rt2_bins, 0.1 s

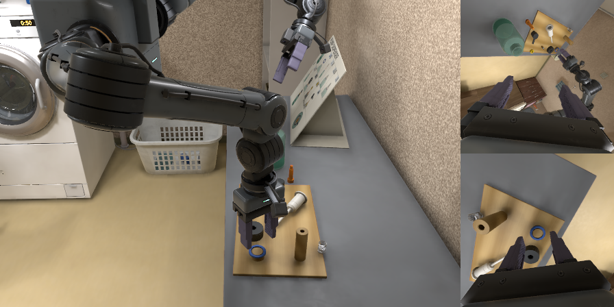R 419 -314 869, 0 0 -100, -75 -66 0, 51. L 442 118 1079, -28 -71 -64, 39 -70 60, 94. Base. Camera 486 -965 1454, -16 85 -51, 98 17 -2

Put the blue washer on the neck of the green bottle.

0 128 128 124 128 128 129 116 123 127 121 108 97 119 0 128 128 128
